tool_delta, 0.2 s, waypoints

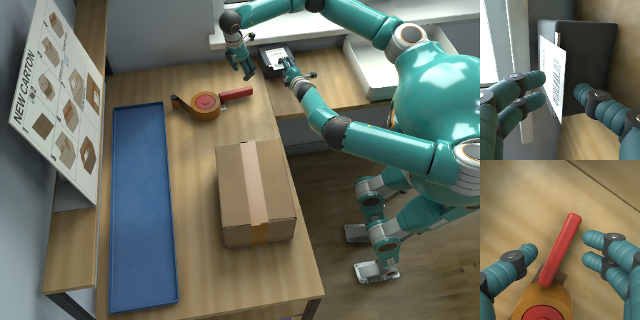R -14 1017 1126, 13 98 13, 70 0 -71, 42, tips 0 -30 145, 12 29 147, -12 29 146. L 145 1066 1197, -26 31 91, 8 95 -30, 26, tips 0 22 145, 12 -21 147, -12 -21 147. Base. Camera 1144, -2 81 58, 100 2 0

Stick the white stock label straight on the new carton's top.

R500500500500500500501t500500500i500500500m500500500 L500500500500500500492t500496500i500505500m500505500
